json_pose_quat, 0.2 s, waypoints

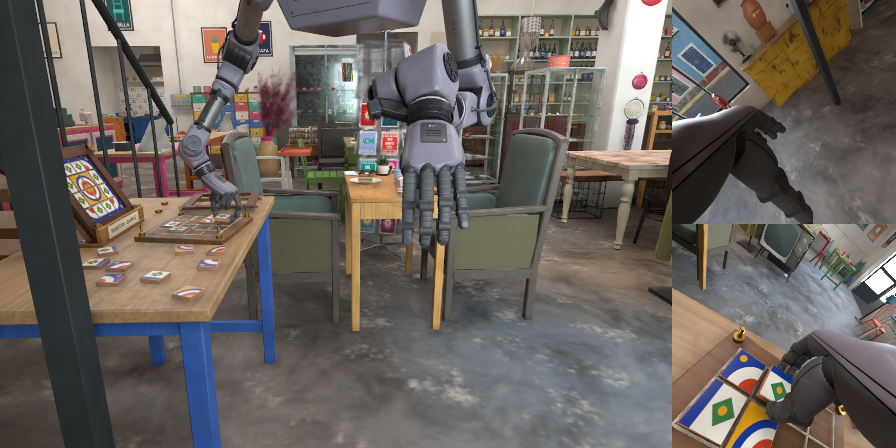R -20 -512 827, 5 -8 -100, -51 85 -10, 43, tips 15 17 124, 23 75 126, 5 75 125, -12 42 56, -28 40 51. L 280 320 1005, 0 0 -100, -86 -50 0, 96, tips 15 12 123, 26 -105 124, 5 -106 125, -16 -106 122, -40 -102 103. Base. Camera 783 589 1162, -75 -61 -27, -63 78 -1
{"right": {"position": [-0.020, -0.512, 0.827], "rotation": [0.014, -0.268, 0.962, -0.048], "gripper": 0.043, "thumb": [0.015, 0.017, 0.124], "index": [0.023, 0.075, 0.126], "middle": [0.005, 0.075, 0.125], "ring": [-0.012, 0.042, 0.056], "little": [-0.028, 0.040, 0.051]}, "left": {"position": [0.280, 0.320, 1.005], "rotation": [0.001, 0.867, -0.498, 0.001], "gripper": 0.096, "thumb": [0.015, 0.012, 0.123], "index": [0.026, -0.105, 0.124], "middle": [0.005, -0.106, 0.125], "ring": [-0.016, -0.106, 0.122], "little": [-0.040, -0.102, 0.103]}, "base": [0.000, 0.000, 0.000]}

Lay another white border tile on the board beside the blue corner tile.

{"right": {"rotation": [0.012, -0.267, 0.962, -0.049], "gripper": 0.028, "thumb": [0.016, 0.031, 0.122], "index": [0.022, 0.067, 0.124], "middle": [0.005, 0.068, 0.123], "little": [-0.027, 0.040, 0.051]}}
